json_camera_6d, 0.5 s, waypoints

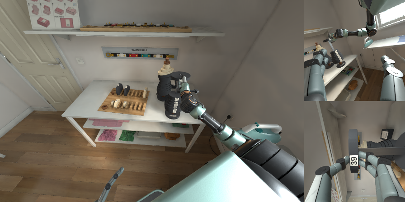R 203 -143 692, 6 -68 73, 2 73 68, 16, tips 0 -18 144, 12 15 146, -12 15 146. L -79 320 354, 82 -42 37, 54 80 -27, 126, tips 0 75 145, 12 -74 147, -12 -74 147. Base. Head -26 43. Camera 784, 0 -73 -68
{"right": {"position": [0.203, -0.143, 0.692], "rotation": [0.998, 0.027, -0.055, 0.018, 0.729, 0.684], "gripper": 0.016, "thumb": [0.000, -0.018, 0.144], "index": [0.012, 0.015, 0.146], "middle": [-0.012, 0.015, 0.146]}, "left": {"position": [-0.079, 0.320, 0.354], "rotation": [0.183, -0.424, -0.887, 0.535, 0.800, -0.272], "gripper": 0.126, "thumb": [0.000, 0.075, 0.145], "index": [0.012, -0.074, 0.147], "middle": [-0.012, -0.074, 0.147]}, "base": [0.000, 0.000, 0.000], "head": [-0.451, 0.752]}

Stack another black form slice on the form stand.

{"right": {"position": [0.203, -0.091, 0.741], "rotation": [0.998, 0.027, -0.055, 0.018, 0.729, 0.685], "gripper": 0.001, "thumb": [0.000, 0.009, 0.131], "index": [0.012, -0.006, 0.136], "middle": [-0.012, -0.008, 0.135]}, "left": {"position": [-0.079, 0.320, 0.354], "rotation": [0.183, -0.424, -0.887, 0.535, 0.800, -0.272], "gripper": 0.126, "thumb": [0.000, 0.075, 0.145], "index": [0.012, -0.074, 0.147], "middle": [-0.012, -0.074, 0.147]}, "base": [0.000, 0.000, 0.000], "head": [-0.450, 0.752]}
